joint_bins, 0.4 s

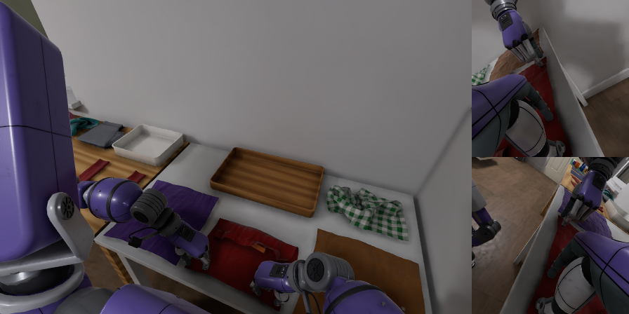R joints 52 86 -39 124 110 -53 -62, 347 -243 808, 0 2 -100, 9 100 2, 20, tips 15 22 124, 15 71 126, 6 43 74, -10 40 66. L joints 91 38 -80 129 63 -59 4, 350 -32 808, 0 -2 -100, -12 99 -2, 21, tips 15 -22 124, 15 -71 125, 7 -44 74, -10 -40 66. Torso joints 345. Base. Camera 72 -302 1468, 71 34 -61, 41 -91 -3

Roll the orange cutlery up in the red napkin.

127 127 127 127 127 129 128 53 128 128 128 128 128 128 128 128 128 128 128 128 127 128 127 127 127 129 127 55 128 128 128 128 128 128 128 128 128 128 128 128 128 128 128 128
